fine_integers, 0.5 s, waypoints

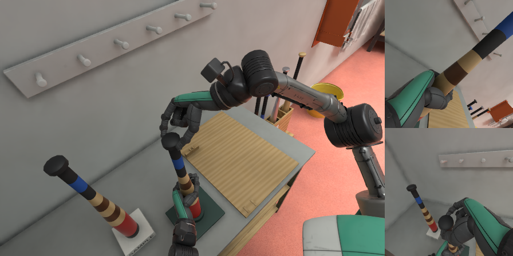R 538 59 487, -5 67 -74, 100 6 -1, 21, tips 16 23 124, 19 74 126, 6 44 63, -10 42 57, -21 40 52. L 545 15 220, 21 -97 -11, -98 -21 -1, 0, tips 18 -52 118, 22 -60 122, 5 -41 108, -12 -88 122, -43 -110 98. Base. Camera 265 175 839, 57 -35 -75, -63 -77 -11
53823,5941,48750,-17324,-18327,-6542,2078,1581,2312,12404,1946,7368,12586,628,4411,6322,-1012,4160,5664,-2143,4019,5158,54545,1507,22010,14472,-11840,13090,0,1788,-5232,11785,2188,-6027,12237,500,-4132,10813,-1235,-8760,12166,-4268,-11042,9752,0,0,0

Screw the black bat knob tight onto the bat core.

53776,5911,48767,-20899,-15287,-7987,683,2149,5664,11217,2019,3827,11248,635,4447,6255,-1047,4289,5588,-2114,4052,5126,54532,1549,21880,14452,-11730,13093,0,1934,-7109,10768,2070,-4807,11734,501,-3736,10559,-1236,-8701,12160,-4250,-11096,9765,-1,0,1
